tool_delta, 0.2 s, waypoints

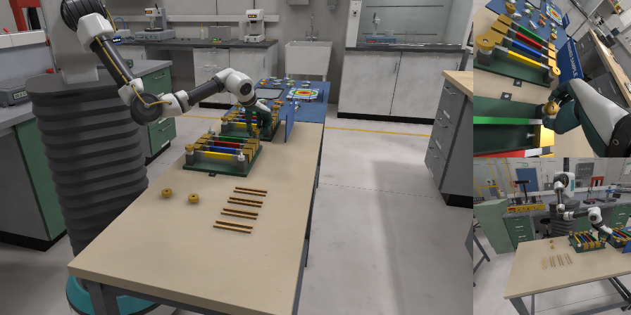R 64 449 1183, 1 100 -1, 63 0 77, 35, tips 15 22 124, 21 72 125, 4 71 125, -12 72 121, -28 74 109. Base. Camera 1381, -1 43 90, 100 1 0

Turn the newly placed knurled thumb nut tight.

R499499500500501457500t500500500i500499500r500499500l500500500 B500500500
